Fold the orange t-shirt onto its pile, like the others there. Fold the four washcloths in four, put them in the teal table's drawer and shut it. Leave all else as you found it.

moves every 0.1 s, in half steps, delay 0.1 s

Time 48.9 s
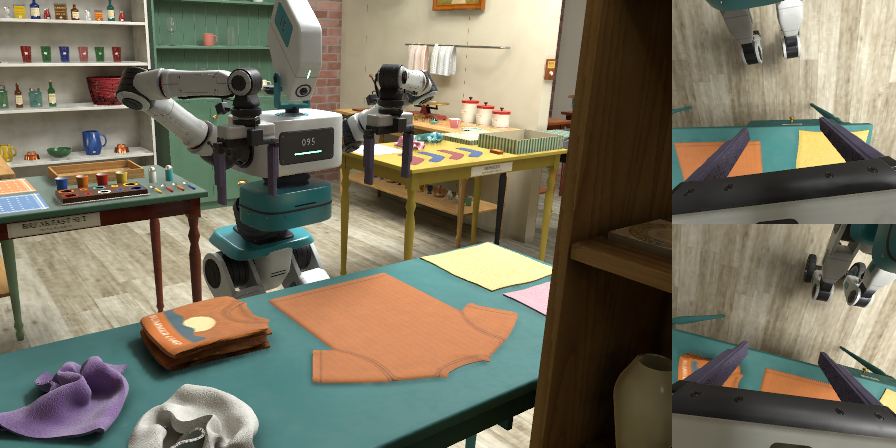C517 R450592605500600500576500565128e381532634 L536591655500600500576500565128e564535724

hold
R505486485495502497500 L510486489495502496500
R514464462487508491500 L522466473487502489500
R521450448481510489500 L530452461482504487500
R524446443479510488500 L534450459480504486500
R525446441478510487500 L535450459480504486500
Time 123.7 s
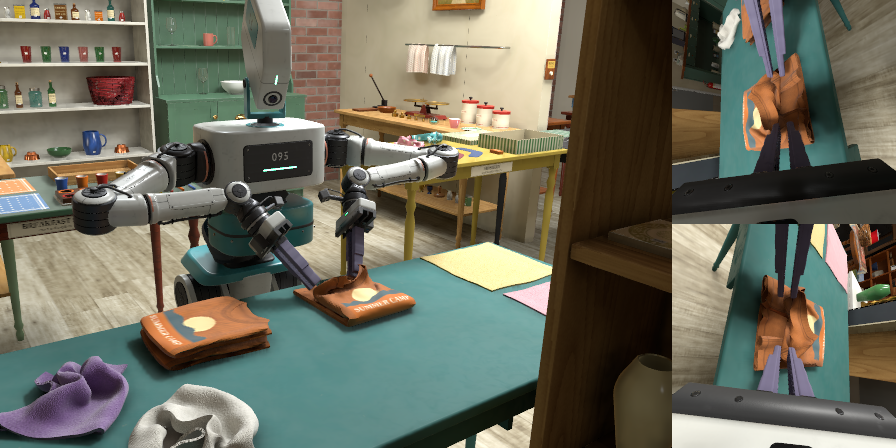C517 R490633576568569474540436434013e378588559 L513633594498568426455565561013e577583684

R450470511527500518500 L517470548526502519500
R448460497527500518500 L532458549526502519500
R451450478527500518500 L551448541525502521500
R460446467527500518500 L558446531523502520500
R477464478517498511500 L539464515514502513500
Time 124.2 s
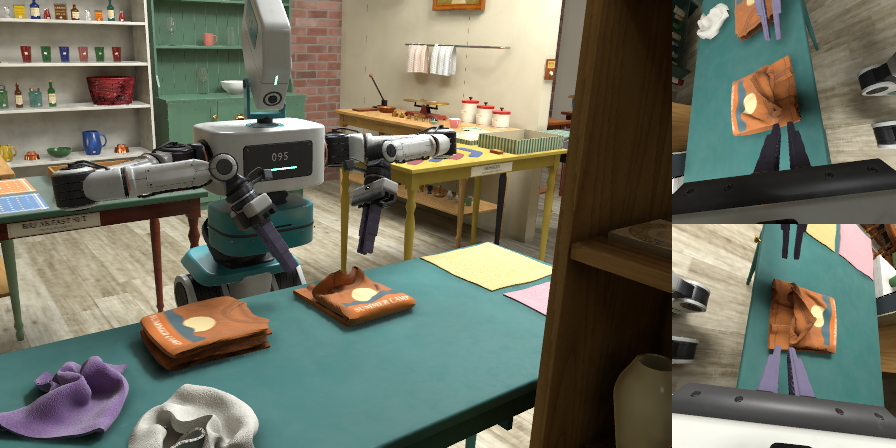C517 R477623575555583493548462421013e368577563 L522623606482581444446540574013e579573702

R491488491 L513488504
hold
hold
hold
hold
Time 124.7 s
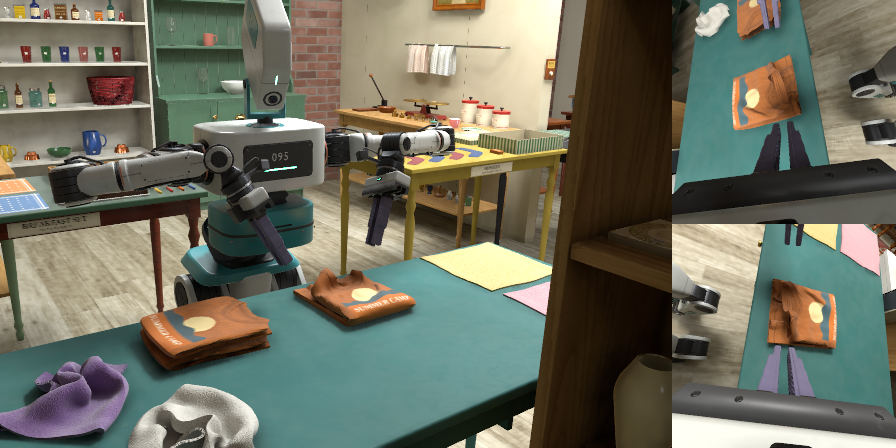C517 R475620573553585498550467420013e366575563 L525620608479582447445534576013e578572707

hold
R503502499 L503500499
hold
R500500500
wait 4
B505500500
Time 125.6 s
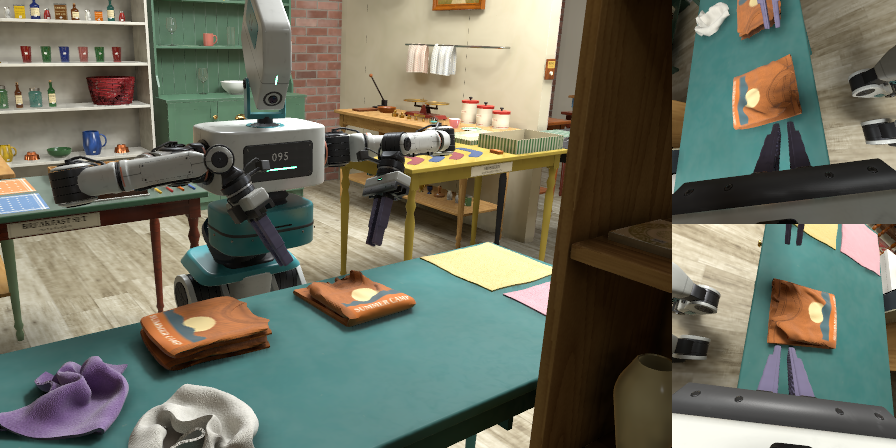C517 R475620573553585498550467420013e366575563 L525620607479582447445534576013e578572707

B516500500
L501502498 B532500500
L502504496502500501500 B545500500
B553500500
B553500500
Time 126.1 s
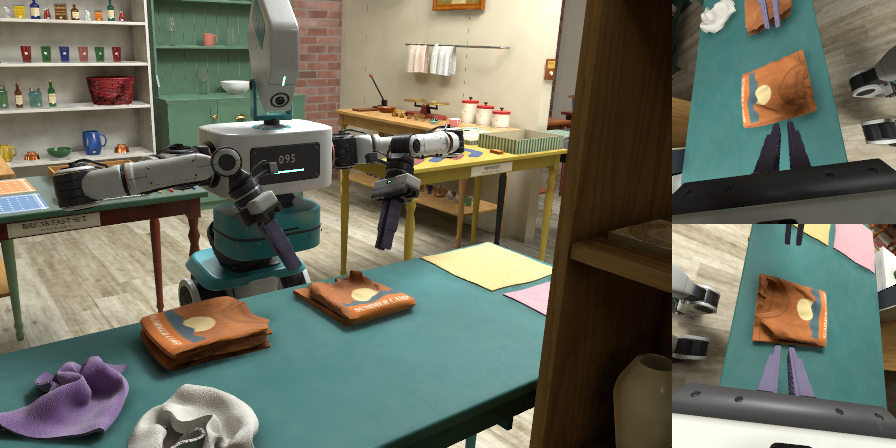C517 R482620563553585497549467420013e373575553 L532620597479582447445534576013e585572697

B546500500
B534500500
B517500500
hold
hold
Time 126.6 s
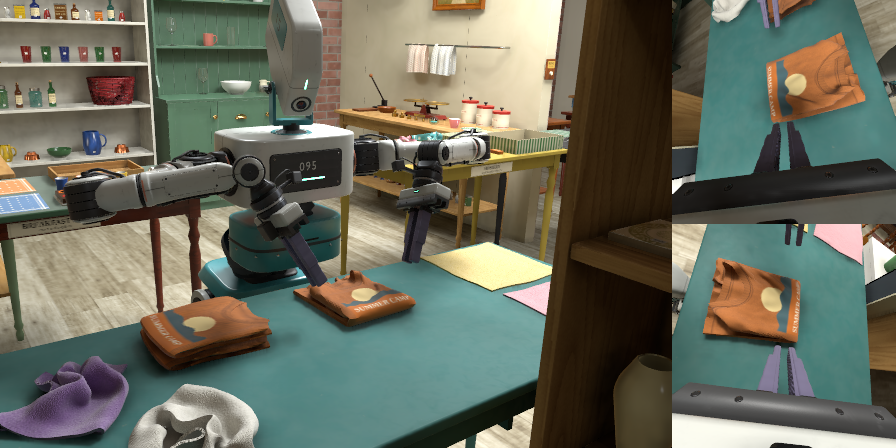C517 R494620545552585498550467420013e385575535 L544620579478583448445534576013e597572679

hold
hold
hold
R504500500501500503540 L504498502500500500527
R527500504503502512540 L523492516507500499500
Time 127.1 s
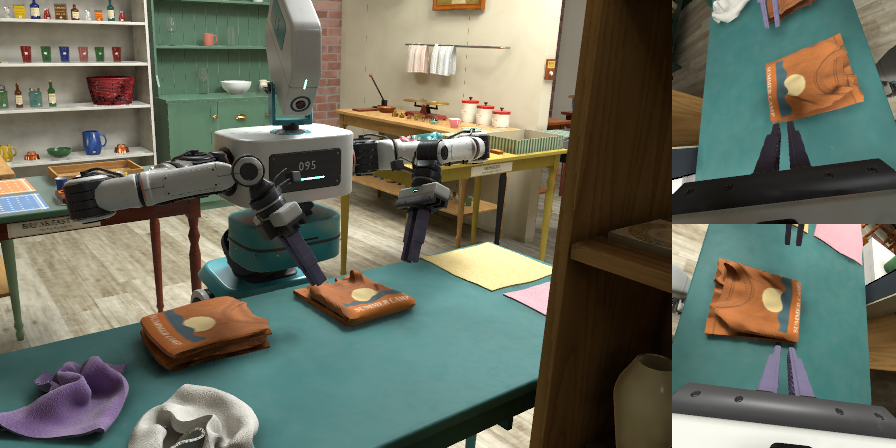C517 R494620546553585498550467420013e385575536 L544620580479582448445534576013e597572679

R554502508506502525540 L546484529513498500500
R565502512505504531529 L555482534513498500500
R564502511505504531500 L553482533514498498500
R560502514506504529500 L547484532516498499500
R560504514506504529500 L546486529516498499500
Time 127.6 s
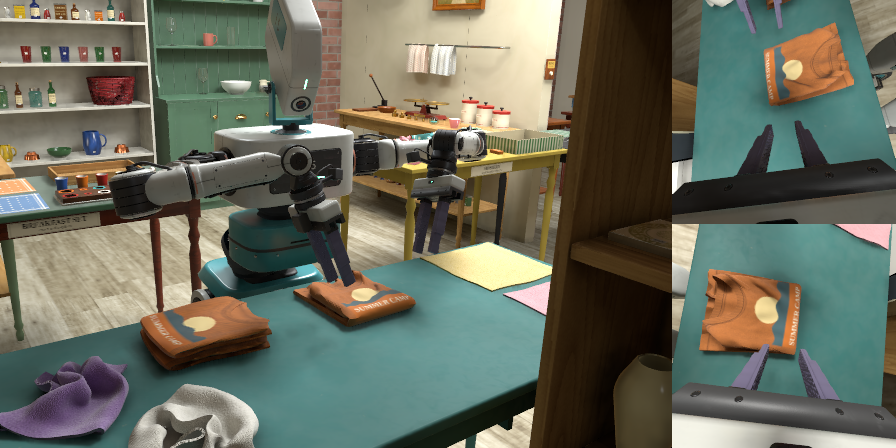C517 R506620548533594500553482417054e413570528 L554616587479587456444527578040e596571685

R559510516506502529500 L544486528514498498500
R556518517505498531500 L542486527514498498500
R554532517505498531500 L539488526515498496500
R550540516504498529500 L536490522512498497500
R531528509 L522494513508498497500
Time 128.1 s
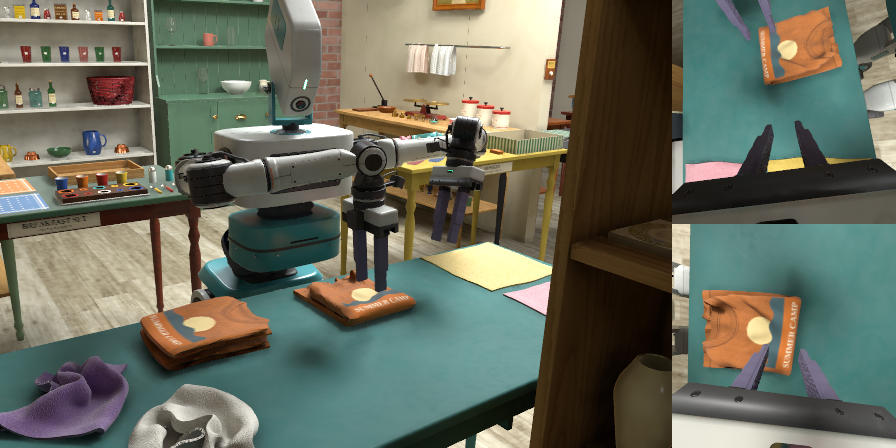C517 R522624553503600505555502417054e447566533 L566612595481593468443516580040e596570687

R510508503500500504500
hold
R501500498499500497500
hold
hold
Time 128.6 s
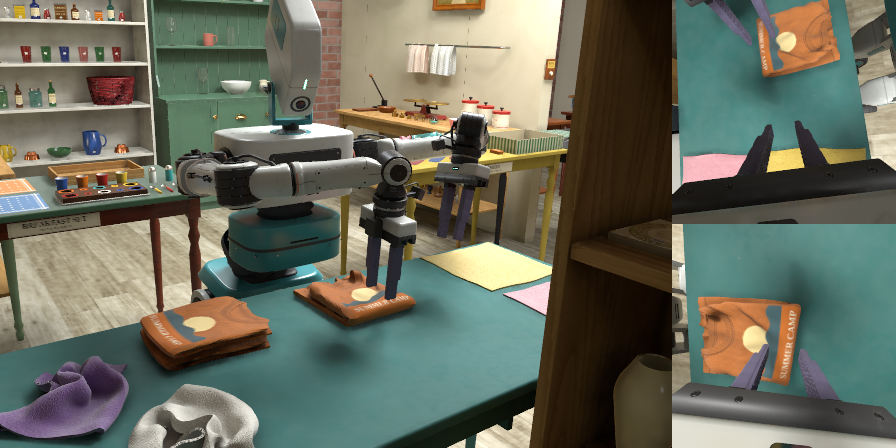C517 R526628554496600506555507417054e455567536 L569612597482594471442514580040e596569687

hold
hold
R499500502 L499500502
hold
R499498502
hold
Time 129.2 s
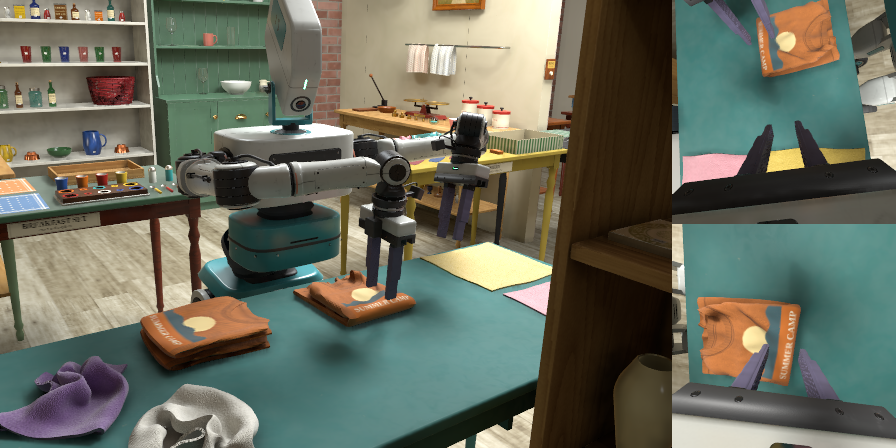C517 R526628554496600506555507417054e455567536 L569612597482594471442514580040e596569687

hold
hold
R498516499
R497532501
R496538503
R499534502
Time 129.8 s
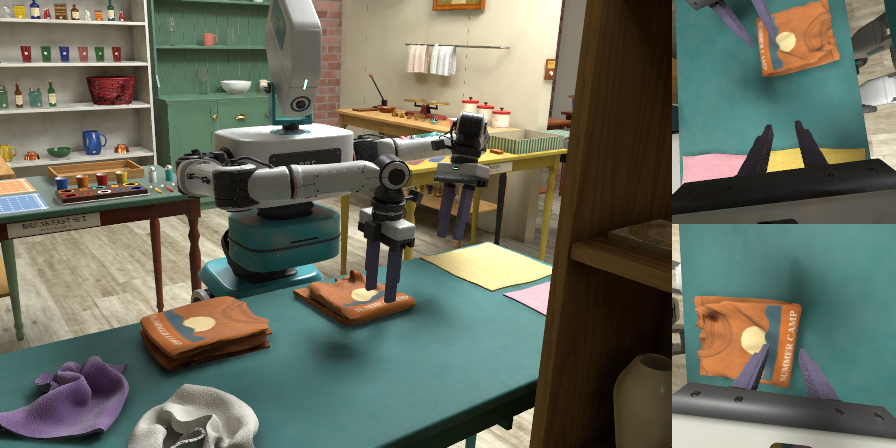C517 R525631554496600506555507417054e454569536 L569612597482594471442514580040e596569687

R499530502
R498528504
R499522502
R500516500
R498512499
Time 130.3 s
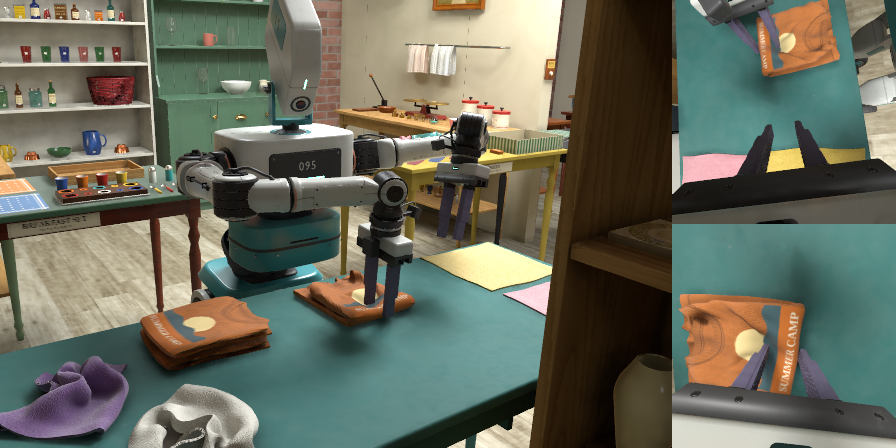C517 R525639555496600506555507417054e454573535 L569612597482594471442514580040e596569687

R498508499
R500506500
R500506500
hold
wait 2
R496506505505500504491
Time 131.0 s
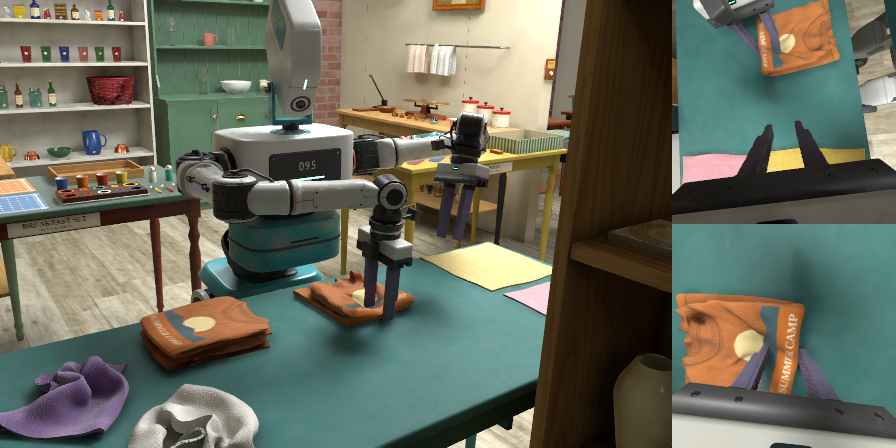C517 R525640555496600506555507417054e454573535 L568612597482594471442514580040e596569687

R493506510508500506500
R490504515
R489502517
R491502513498500499491e496492498
R492502512
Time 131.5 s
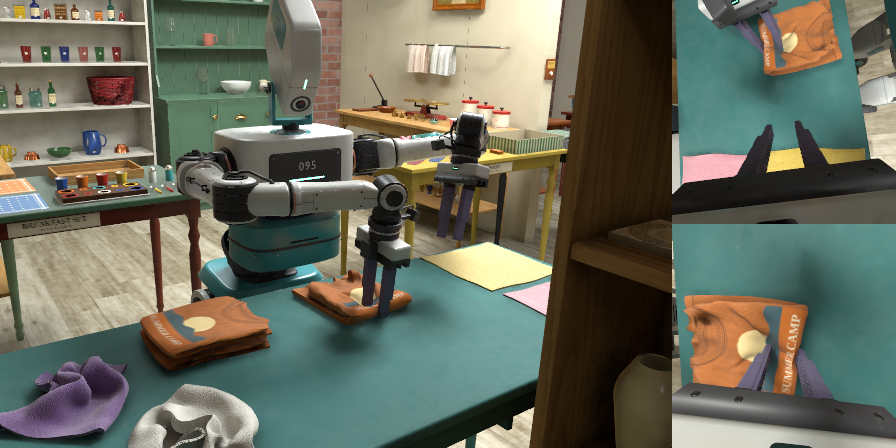C517 R523640558494599510555512417037e454574535 L568612597482594471442514580040e596569687

R494502508496500498491
R495502506495500497500
R497502501496500498491
hold
R500504500499500502491
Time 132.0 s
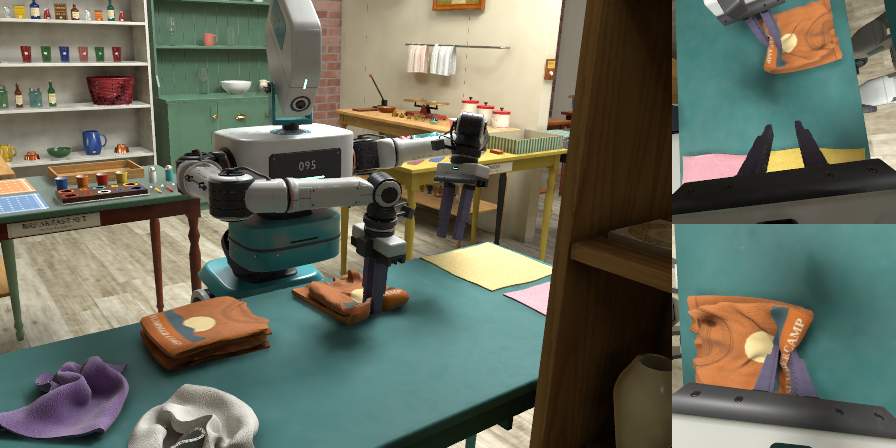C517 R522640559496600508555509417019e452572534 L568612597482594471442514580040e596569687

hold
R500504500500500500495
hold
R501504498500500500497
hold
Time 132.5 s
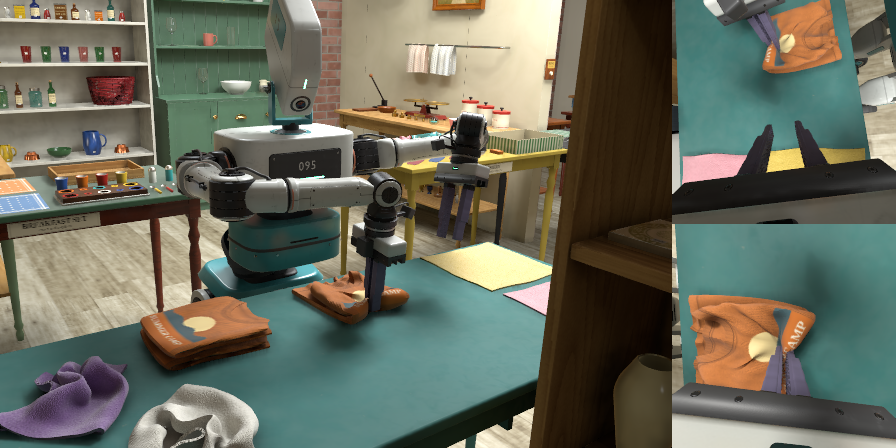C517 R522640559495600508556509417006e453572534 L568612597482594471442514580040e596569687

R500504500
hold
hold
R499488502502500501500
R498470504505502504500
R497462505506502505500
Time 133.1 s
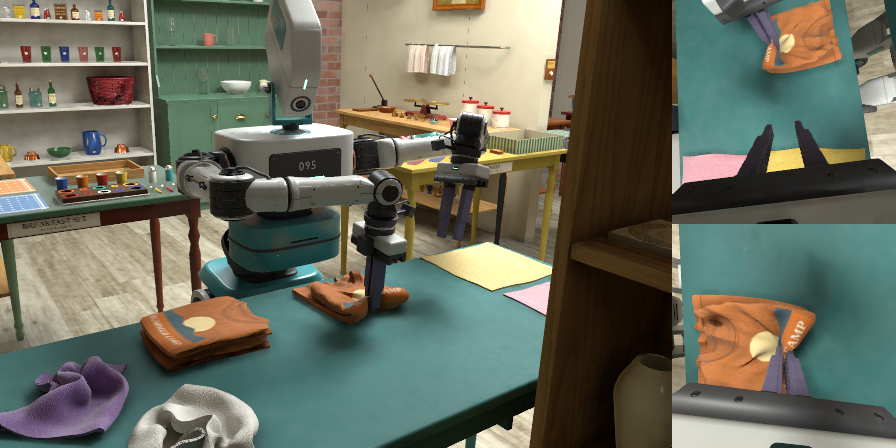C517 R522638560495599509555510417006e453572535 L569612597482594471442514580040e596569687

R496460507507502504500
R494462508505504503500
R492462512504506502500
R488464514503506504500
R488468514503504504500
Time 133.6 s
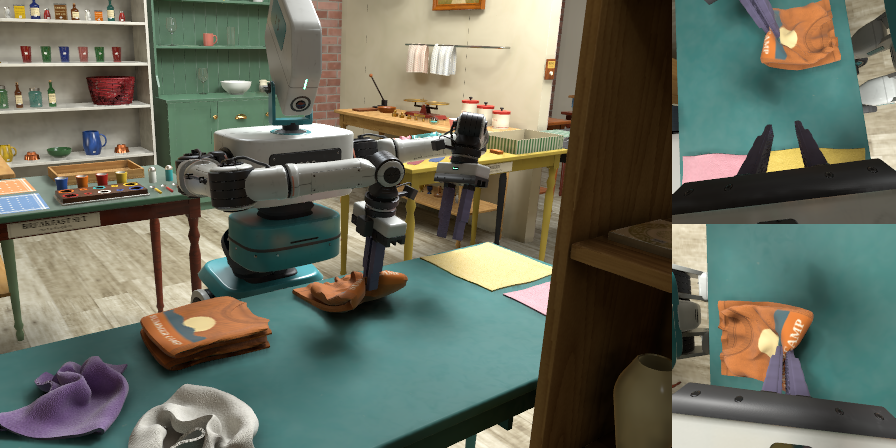C517 R520628562492599513552516416006e453568535 L569612597482594471442514580040e596569687

R493480510
R496494505502502501500
R499500502
hold
hold
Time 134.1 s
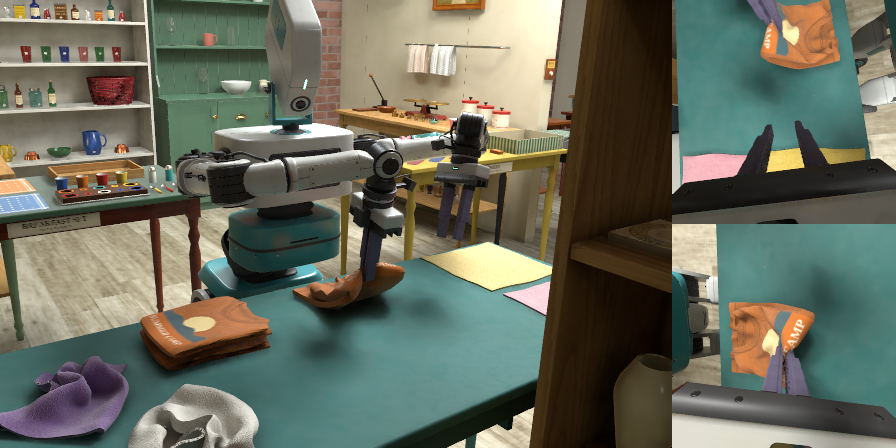C517 R519624564491598515550518415006e452566535 L569612597482594471442514580040e596569687

hold
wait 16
R492486507500512500500
R484470514500524500500
R481464515500528500500
R481468515502528501500
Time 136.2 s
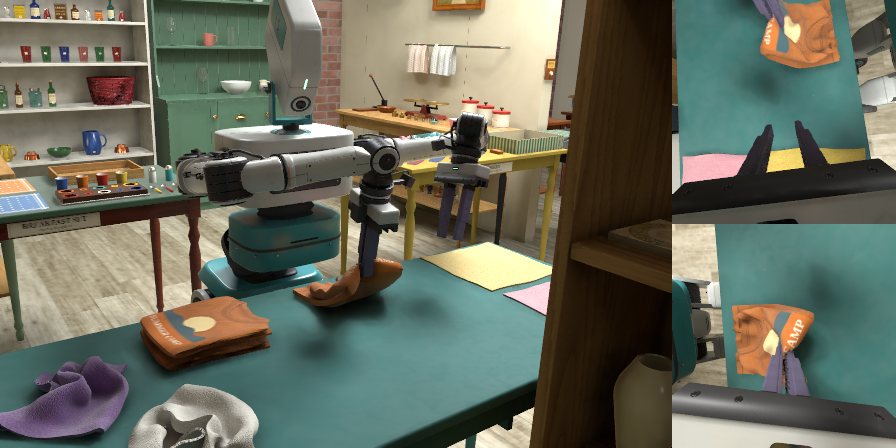C517 R517621565493599515543517411006e450564535 L569612597482594471442514580040e596569687

R483474512502530501500
R485478508500530500500
R486482506500528500500
R485486504502528501500
R484488501504530500500
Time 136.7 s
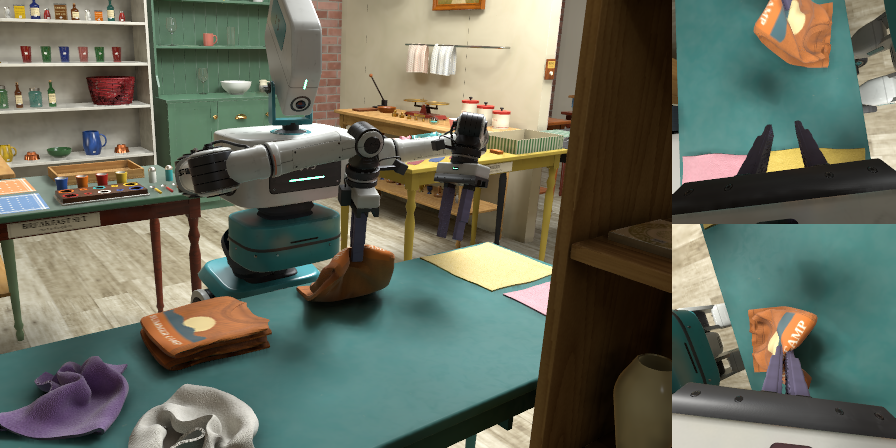C517 R512614568497599517517517403006e444560533 L569612597482594471442514580040e596569687

R485490499503530499500
R484490497502528501500
R485490495502528501500
R483492494502528501500
R481494493502530501500e466490497
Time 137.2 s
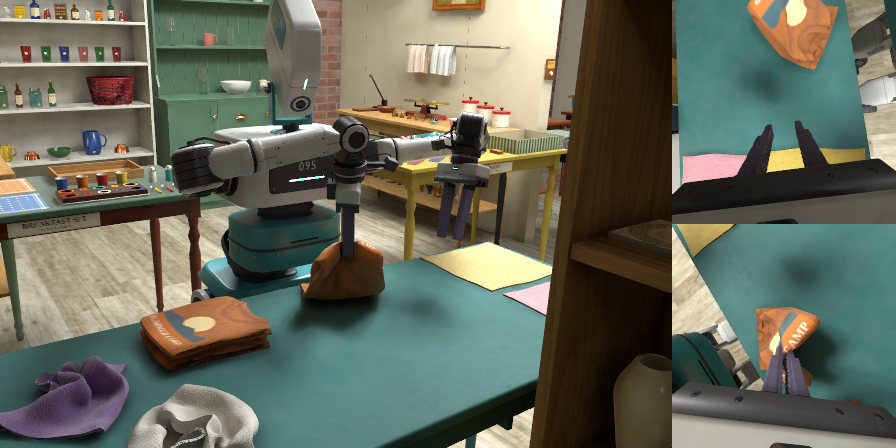C517 R508611568502598519491519402006e437559531 L569612597482594471442514580040e596569687

R479494492503530499500e463490498
R480492490503528499500
R478494489502528501500
R477494489502528501500
R473494487503528499500
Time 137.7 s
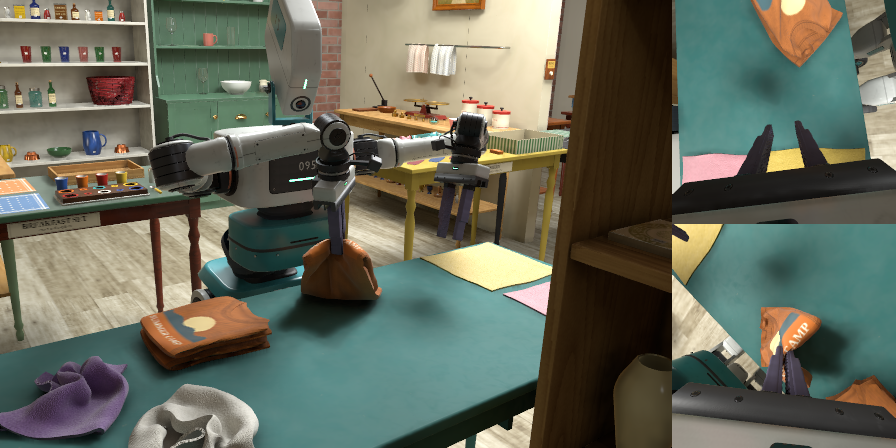C517 R503610565508598520465521409005e427557530 L569612597482594471442514580040e596569687

R469494485501530498500
R469494482500530500500
R468496480502528501500
R465496476503528499500
R463494475503528499500
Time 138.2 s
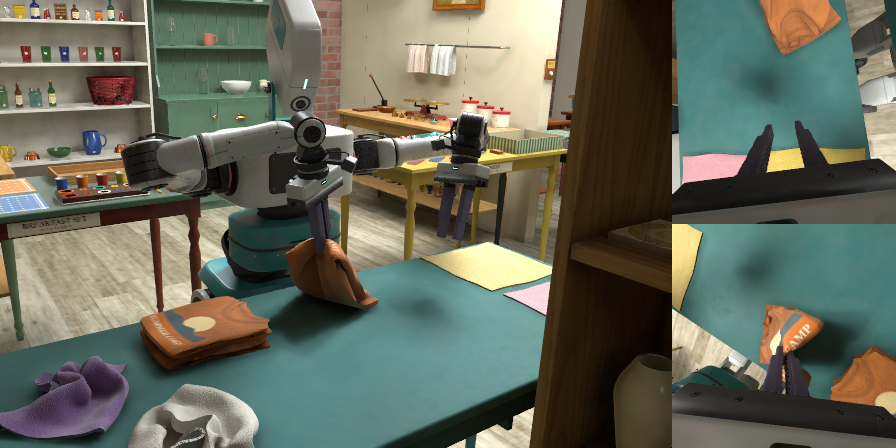C517 R495608561514597518442523422005e414557530 L569612597482594471442514580040e596569687

R460494476502528501500
R459496475502528501500
R458496473501520498500
R456496472501512498500
R452496470500508500500
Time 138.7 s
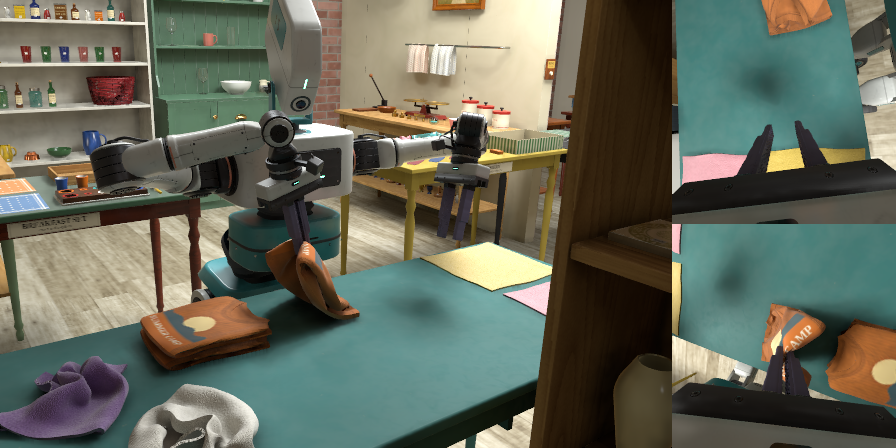C517 R484607553519597516425525439005e399560533 L569612597482594471442514580040e596569687

R449496468502508501500
R447496467503508499500
R446496465501510498500
R442496463501508498500e446512529
R444496464501508498500
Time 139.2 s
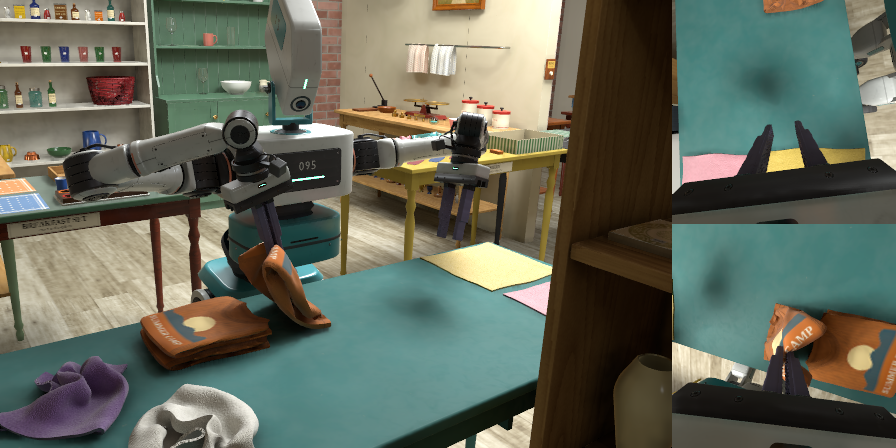C517 R470606544522596515421527445005e384565538 L569612597482594471442514580040e596569687

R467496477
R488500492
hold
hold
hold
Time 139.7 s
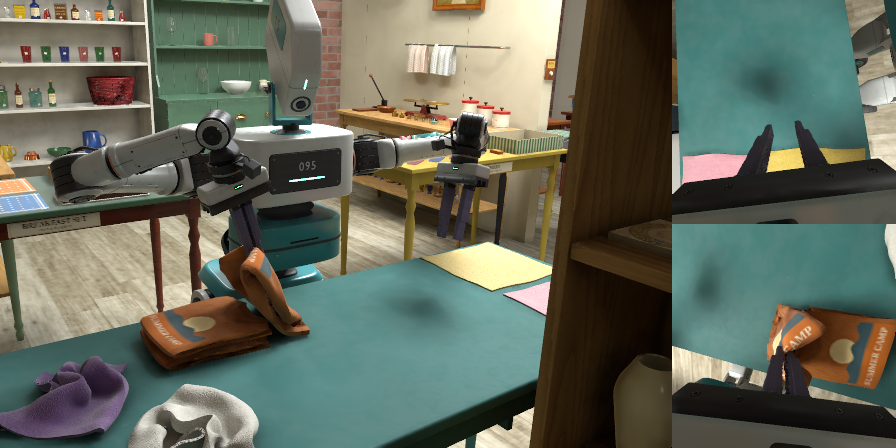C517 R463605539523596515419528448005e377566541 L569612597482594471442514580040e596569687

hold
hold
hold
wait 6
R483500489501500498500
R464500478502500496500
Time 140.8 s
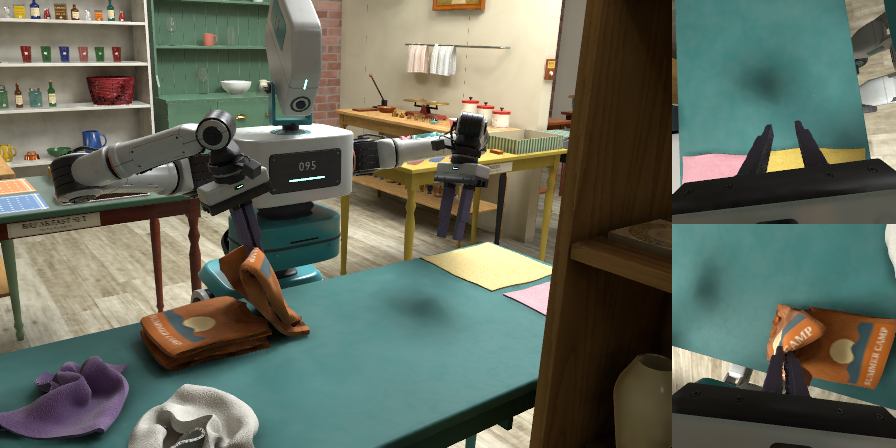C517 R463606539523596515419528448005e378566541 L569612597482594471442514580040e596569687

R455502474504502495500
R457504474504502497500
R461504474502500496500
R462504477502500496500
R462506477502500496500
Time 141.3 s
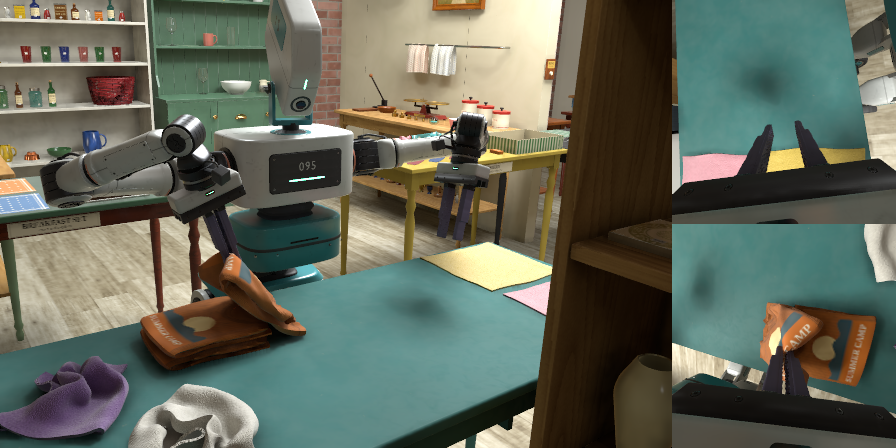C517 R452606532528595518421533449005e370571547 L569612597482594471442514580040e596569687

R464510478502500496500
R466514479504502495500
R468520480505502494500
R469526481504500493500
R471530481504500493500
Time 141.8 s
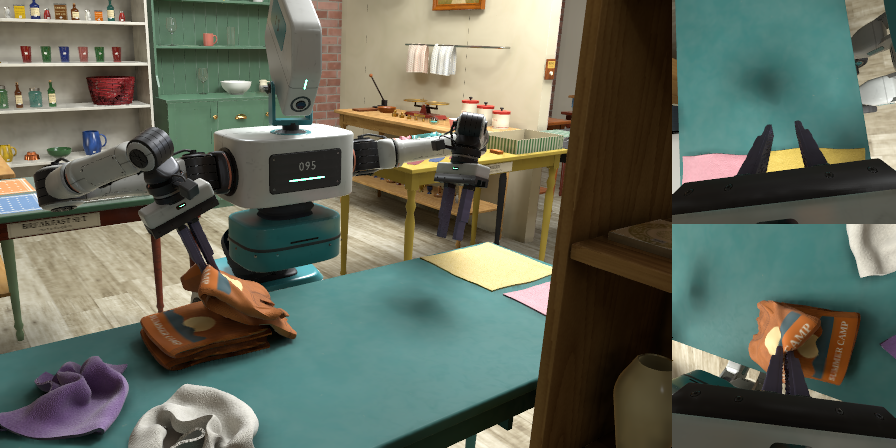C517 R442610526532592521422539450005e364574552 L569612597482594471442514580040e596569687

R471534481504502493500
R471534481504500493500
R471534481504500491500
R473534482506500492500
R475534483506502492500
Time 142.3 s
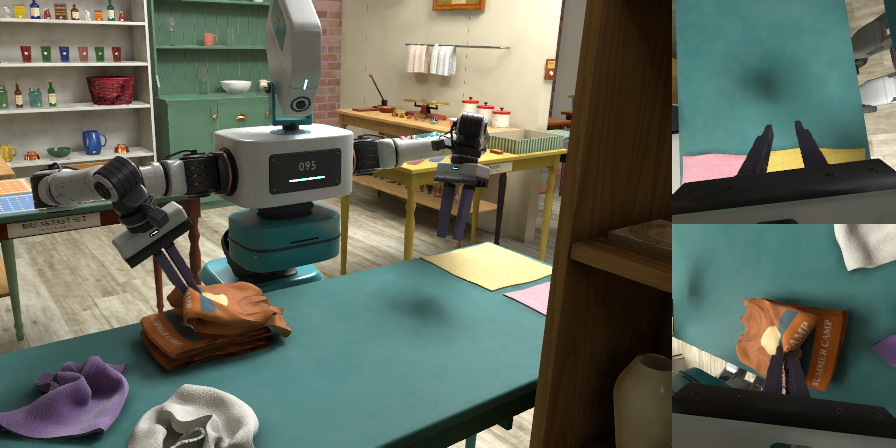C517 R435619521539589525426546452005e359577557 L569612597482594471442514580040e596569687

R477534484507502490500
R478534485505500489500
R480534486504500491500
R487520489503500495500
R495506496
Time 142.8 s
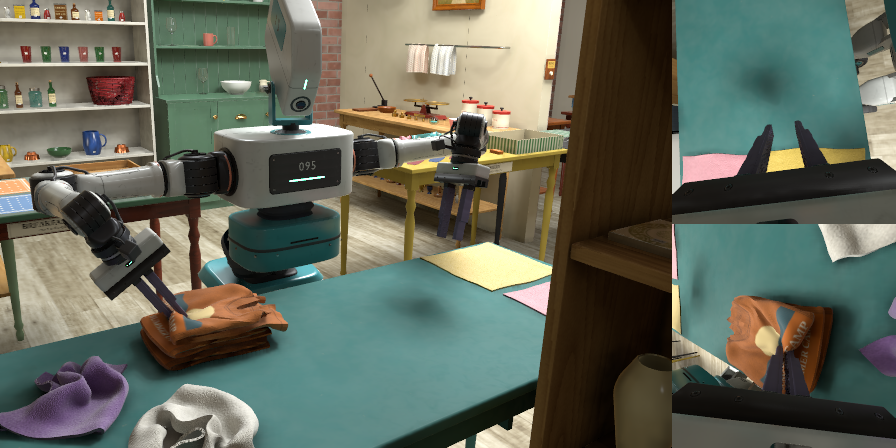C517 R429628517547583530430555455005e357578560 L569612597482594471442514580040e596569687

hold
hold
hold
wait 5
R491502496501500498500
R484504492504500495500
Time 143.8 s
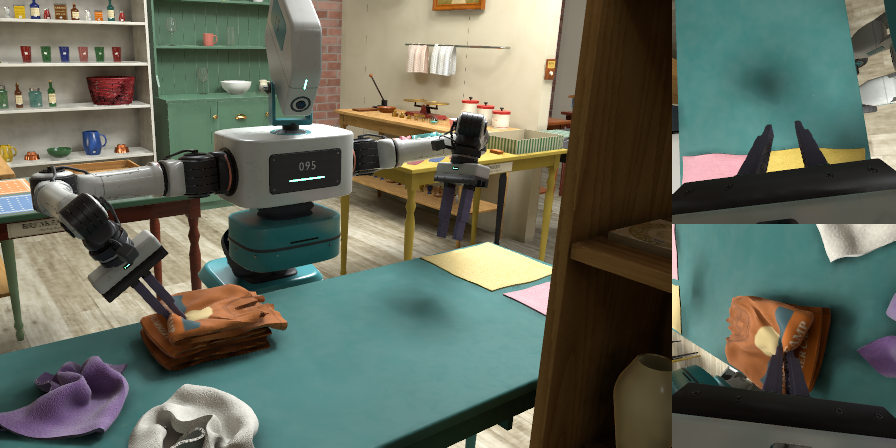C517 R429628516547583530430555455005e357578560 L569612597482594471442514580040e596569687

R480504490
R482504491502500496500
R489504495
hold
hold
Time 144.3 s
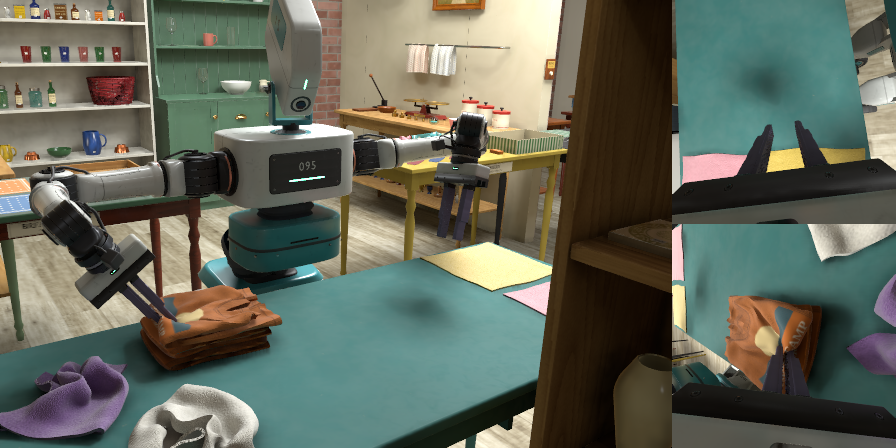C517 R425629514550581531432559456005e357578560 L569612597482594471442514580040e596569687

hold
R496500498502500501519
R495498497
R493494496
R492488494
R485482490499502502500
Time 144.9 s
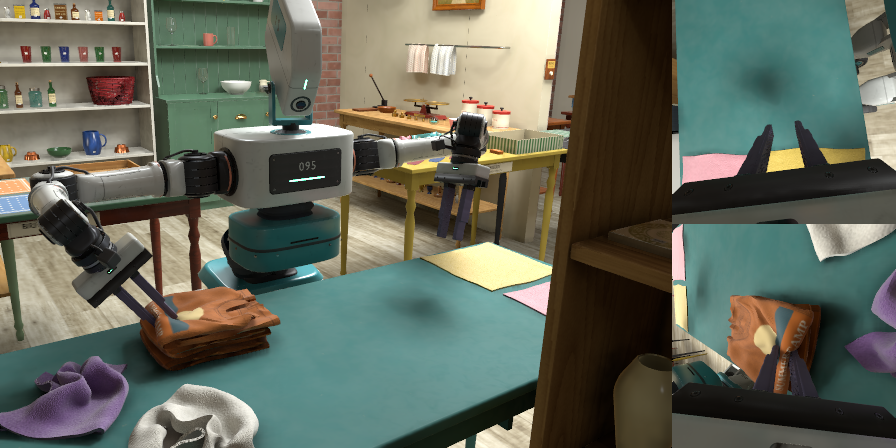C517 R424628514549581532432559456025e358578559 L569612597482594471442514580040e596569687

R480470486496500505500
R476456481492498512500
R476444477489494517500
R477434473488488521500
R482430473486482520500
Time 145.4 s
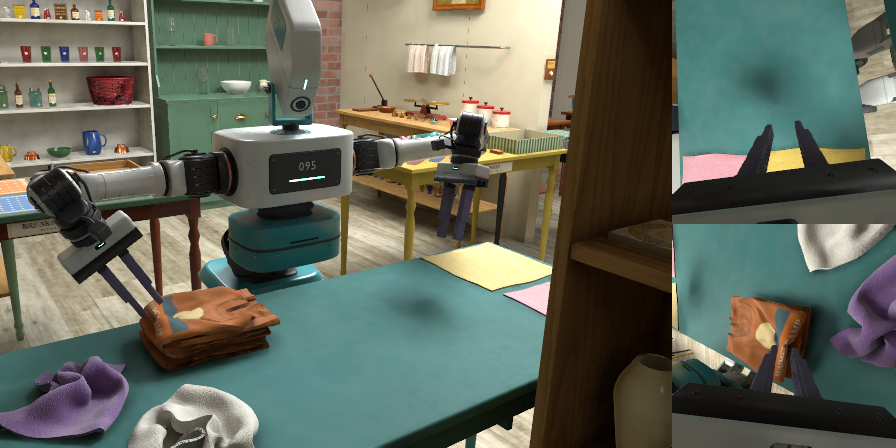C517 R418617509541587528428549451024e359577557 L569612597482594471442514580040e596569687

R490454484491486513500
hold
hold
R500502500
R502500501500498500521
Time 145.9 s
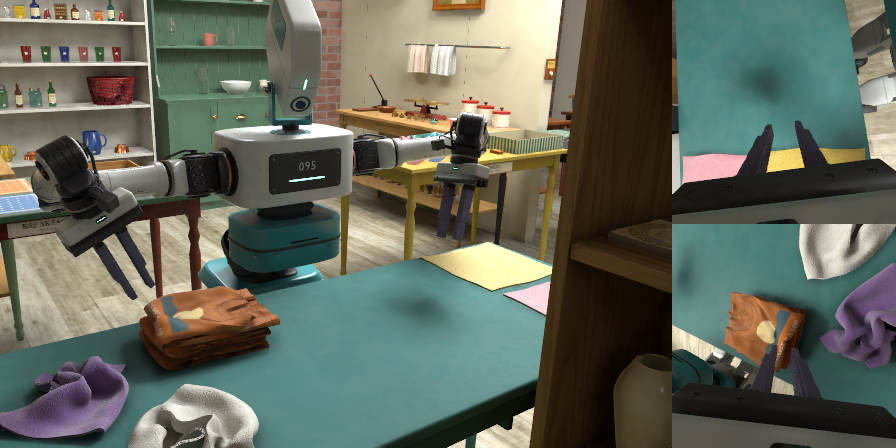C517 R416609506532591526429541443024e364575552 L568612597482594471442514580040e596569687

R506502505496486503500
R511502510491472505500
R513502511490466506500e510490494
R511504510490466506500
R513502511491466505500
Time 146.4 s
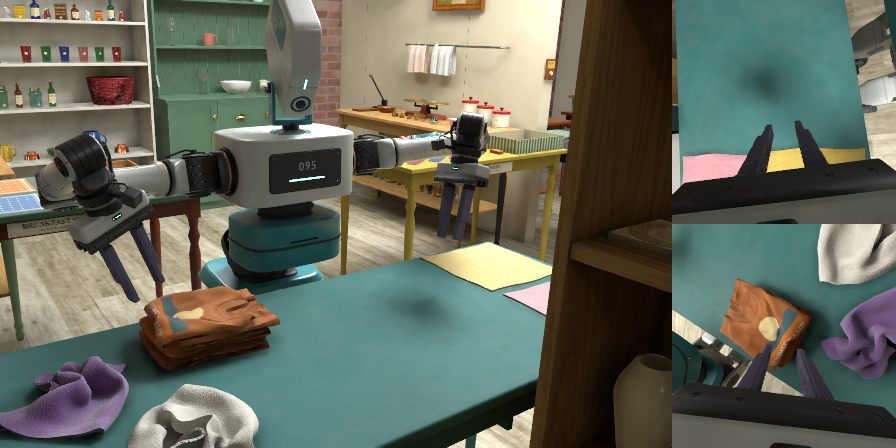C517 R418609508523594526441535427045e365574550 L569612597482594471442514580040e596569687

R513504511491466505500
R511504510490466506500
R511504510490466506500
R511504510491466505500
R511504510491466505500
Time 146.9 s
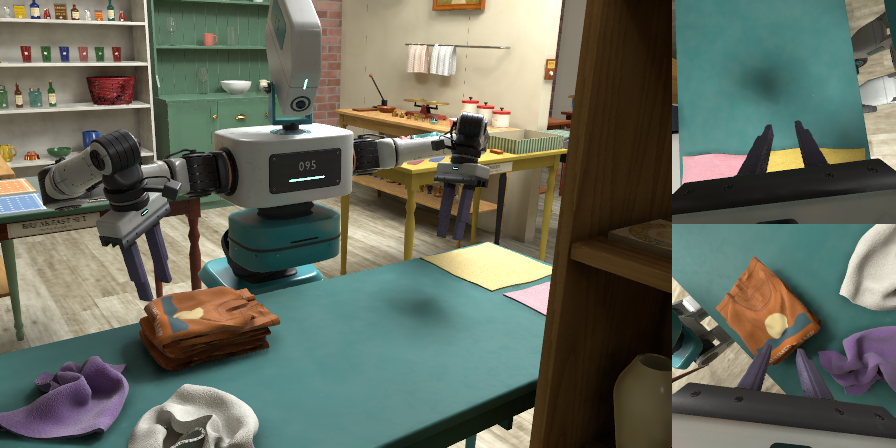C517 R421611511511597522466524409045e368573548 L569612597482594471442514580040e596569687

R511506510491466505500
R511506510491466505500
R511506510492466503500
R513506511491466500500
R513506511490464497500
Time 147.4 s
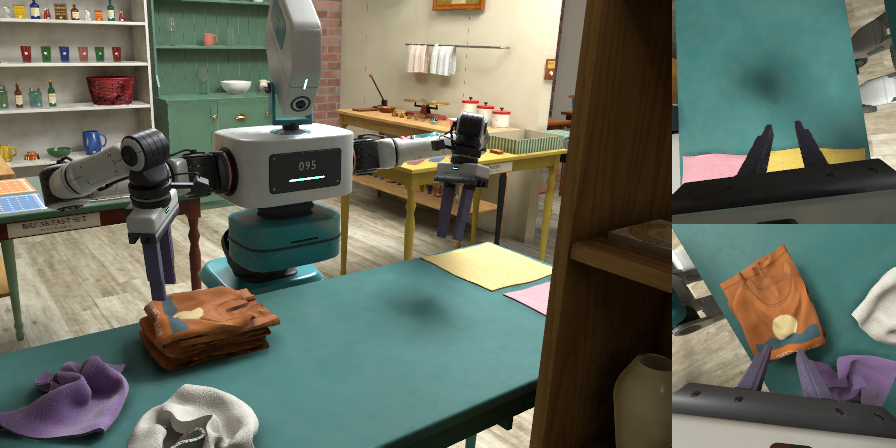C517 R424612513501599516497516401045e369572547 L569612597482594471442514580040e596569687

R510508512490464497500
R509510513492466498500
R509510513492466498500
R508510515492466498500
R508512515492466498500
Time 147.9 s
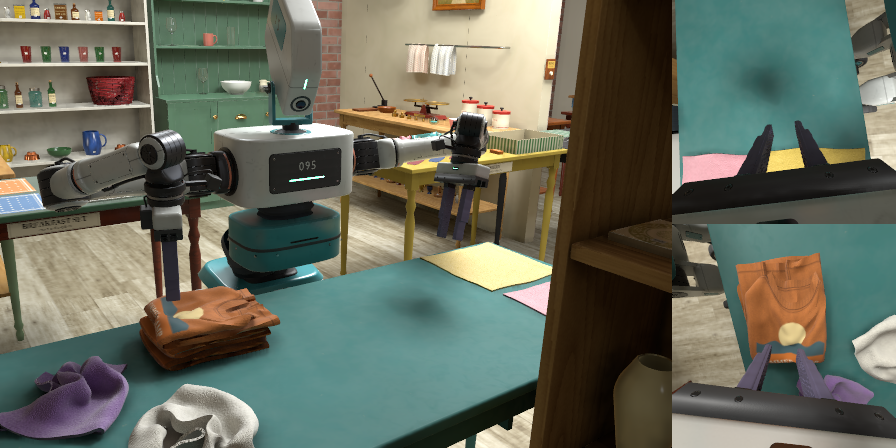C517 R427615517499600507530507405045e367573549 L569612597482594471442514580040e596569687

R508512515492466498500
R507514512492468498500
R504524506495476497500
R499534502498486499500
R495530497
